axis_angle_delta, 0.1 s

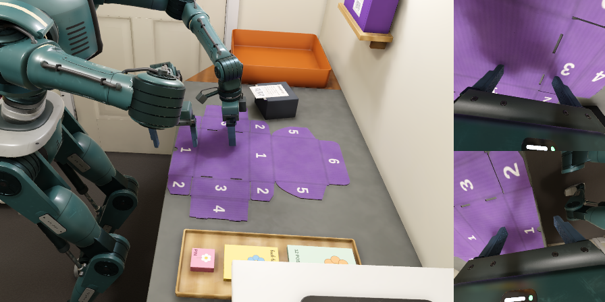R 346 -61 70, 14 6 -99, -99 10 -13, 96. L 513 58 27, 13 -1 -99, 8 100 0, 100. Base. Camera 399 -955 738, 8 79 -61, 100 -5 7

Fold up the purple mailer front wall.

right position: -1.4 0.2 -1.3; rotation: -0.09 -0.99 -0.09 5.5; gripper: 5.6
left position: -0.1 0.0 -1.8; rotation: -0.98 -0.21 -0.03 0.5
